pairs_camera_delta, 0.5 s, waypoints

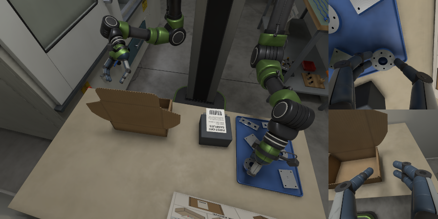R -218 -136 740, -18 98 2, -97 -18 18, 44, tips 0 -31 145, 12 30 147, -12 30 147. L 325 201 606, 4 64 77, -61 62 -49, 47, tips 0 32 145, 12 -31 146, -12 -32 146. Base. Camera 1472, -4 -58 -82

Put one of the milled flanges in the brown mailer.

R: position x=+0 y=+0 z=+0 grip=+1 thumb thumb_x=+0 thumb_y=+0 thumb_z=+0 index index_x=+0 index_y=+0 index_z=+0 middle middle_x=+0 middle_y=+0 middle_z=+1 | L: position x=-4 y=-29 z=-41 rotation rx=-12.4 ry=-1.1 rz=+2.0 grip=-15 thumb thumb_x=+0 thumb_y=-15 thumb_z=-3 index index_x=+0 index_y=+12 index_z=-2 middle middle_x=+0 middle_y=+14 middle_z=-3 | base forward=+0 left=+0 turn_left=+0.0
